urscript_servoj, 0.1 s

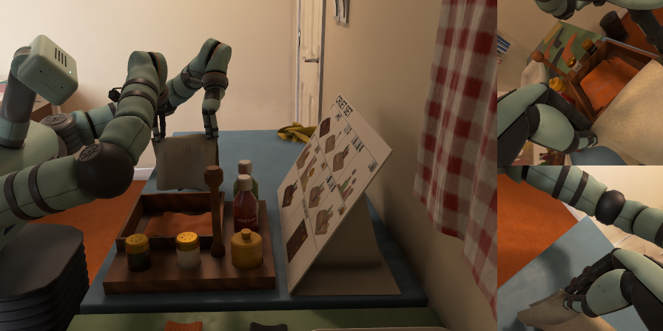R joints 126 39 -53 95 134 -90 27, 472 95 167, 0 0 -100, -1 100 0, 0, tips 13 31 105, 20 42 105, 5 43 107. L joints 116 57 -47 78 151 -110 3, 600 94 168, 0 0 -100, -1 100 0, 0, tips 13 -28 105, 17 -40 105, 2 -40 106. Torso joints 46. Base. Camera 694 -903 482, 0 93 -37, 100 -1 -2
servoj([2.2015, 0.6809, -0.9337, 1.6594, 2.3406, -1.5768, 0.4657]) # right
rq_move(255) # right
set_thumb([0.013, 0.031, 0.105]) # right
set_index([0.020, 0.042, 0.105]) # right
set_middle([0.005, 0.043, 0.107]) # right
servoj([2.0217, 0.9863, -0.8271, 1.3692, 2.6419, -1.9261, 0.0596]) # left
rq_move(255) # left
set_thumb([0.013, -0.028, 0.105]) # left
set_index([0.017, -0.040, 0.105]) # left
set_middle([0.002, -0.040, 0.106]) # left
set_torso([0.046])
set_base([0.000, 0.000, 0.0000])

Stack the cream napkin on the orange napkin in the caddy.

servoj([2.1606, 0.7305, -0.9250, 1.7229, 2.3363, -1.5676, 0.4624]) # right
set_thumb([0.016, 0.055, 0.095]) # right
set_index([0.016, 0.030, 0.099]) # right
set_middle([0.004, 0.032, 0.101]) # right
servoj([2.0044, 0.9554, -0.8278, 1.3904, 2.5927, -1.8835, 0.0623]) # left
set_thumb([0.015, -0.053, 0.095]) # left
set_index([0.015, -0.026, 0.098]) # left
set_middle([0.004, -0.033, 0.101]) # left
